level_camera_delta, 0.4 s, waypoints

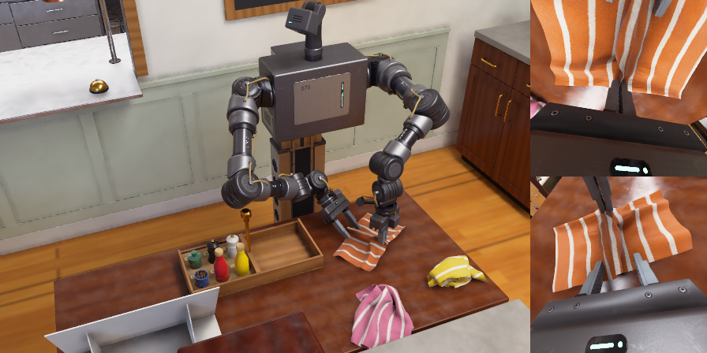R 243 1251 1443, 58 64 -50, -65 0 -76, 51. L 335 1232 1370, 0 100 -1, 66 0 76, 3. Base. Camera 1272, -3 57 82, 100 4 0

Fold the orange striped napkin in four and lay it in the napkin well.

R500503499 L500500500500500500501 B500500500
